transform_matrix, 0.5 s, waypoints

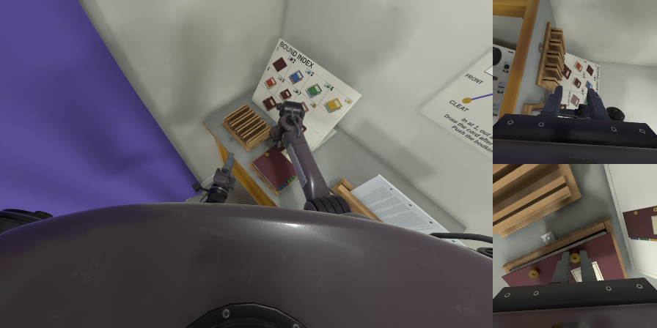R 551 -113 56, 0 0 -100, 41 -91 0, 16. L 431 88 113, 98 -21 -5, 5 -1 100, 40. Base. Camera 115 6 763, 42 3 -91, 8 -100 0
right matrix: 0.912 0.409 0.002 0.551 0.409 -0.912 0.002 -0.113 0.002 -0.001 -1.000 0.056; gripper: 0.016
left matrix: 0.209 0.051 0.977 0.431 0.978 -0.011 -0.209 0.088 0.000 0.999 -0.052 0.113; gripper: 0.040
base: 0.000 0.000 0.000

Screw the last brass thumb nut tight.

right matrix: 1.000 0.023 0.001 0.551 0.023 -1.000 0.000 -0.113 0.001 0.000 -1.000 0.056; gripper: 0.031
left matrix: 0.209 0.051 0.977 0.431 0.978 -0.013 -0.209 0.088 0.002 0.999 -0.052 0.113
